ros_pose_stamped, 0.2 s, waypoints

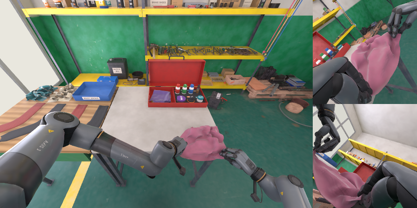R 421 -358 836, 64 47 -61, 49 35 80, 0, tips 14 39 124, 24 48 124, 6 48 124, -14 42 56. L 421 -122 859, 10 -9 -99, -75 65 -13, 0, tips 15 -37 122, 23 -45 123, 6 -44 123, -14 -43 57. Base. Head 0 42. Camera 134 -1 1460, 74 0 -67, 0 -100 0
right_pose: {position: {x: 0.4205, y: -0.3583, z: 0.8364}, orientation: {x: 0.408, y: 0.798, z: 0.396, w: 0.201}}
right_gripper: {position: 0.0000}
right_thumb: {thumb_x: 0.0143, thumb_y: 0.0389, thumb_z: 0.1238}
right_index: {index_x: 0.0235, index_y: 0.0477, index_z: 0.1240}
right_middle: {middle_x: 0.0056, middle_y: 0.0478, middle_z: 0.1236}
right_ring: {ring_x: -0.0135, ring_y: 0.0424, ring_z: 0.0564}
left_pose: {position: {x: 0.4205, y: -0.1216, z: 0.8592}, orientation: {x: -0.413, y: 0.908, z: -0.062, w: 0.027}}
left_gripper: {position: 0.0000}
left_thumb: {thumb_x: 0.0154, thumb_y: -0.0368, thumb_z: 0.1222}
left_index: {index_x: 0.0233, index_y: -0.0450, index_z: 0.1230}
left_middle: {middle_x: 0.0056, middle_y: -0.0435, middle_z: 0.1227}
left_ring: {ring_x: -0.0136, ring_y: -0.0432, ring_z: 0.0567}
base: {forward: 0.0000, left: 0.0000, turn_left: 0.000}
head: {pan: 0.001, tilt: 0.734}

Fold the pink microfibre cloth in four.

right_pose: {position: {x: 0.4249, y: -0.3456, z: 0.8461}, orientation: {x: 0.417, y: 0.800, z: 0.388, w: 0.191}}
right_thumb: {thumb_x: 0.0225, thumb_y: 0.0755, thumb_z: 0.1046}
right_index: {index_x: 0.0219, index_y: 0.0298, index_z: 0.1154}
right_middle: {middle_x: 0.0056, middle_y: 0.0321, middle_z: 0.1144}
right_ring: {ring_x: -0.0134, ring_y: 0.0425, ring_z: 0.0563}
left_pose: {position: {x: 0.4244, y: -0.1086, z: 0.8687}, orientation: {x: -0.422, y: 0.904, z: -0.063, w: 0.022}}
left_thumb: {thumb_x: 0.0206, thumb_y: -0.0664, thumb_z: 0.1077}
left_index: {index_x: 0.0223, index_y: -0.0300, index_z: 0.1152}
left_middle: {middle_x: 0.0056, middle_y: -0.0311, middle_z: 0.1144}
left_ring: {ring_x: -0.0135, ring_y: -0.0433, ring_z: 0.0568}
head: {pan: -0.001, tilt: 0.734}
